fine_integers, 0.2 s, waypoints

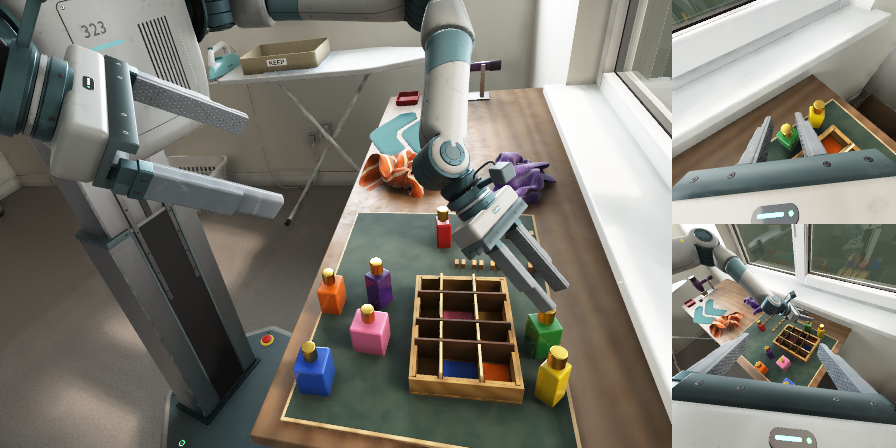R 475 -162 459, 36 71 -60, 74 -61 -28, 128. L 758 91 140, 71 -14 -69, -21 -98 -1, 42. Camera 775 -442 636, -49 67 -56, 85 50 -15
47476,-16175,45900,-22196,-8665,-8866,12800,75782,9101,14029,28045,-2957,12046,4170

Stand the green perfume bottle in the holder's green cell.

47470,-16190,45897,-22193,-8661,-8863,12800,75780,9060,12679,28045,-2942,12043,4170
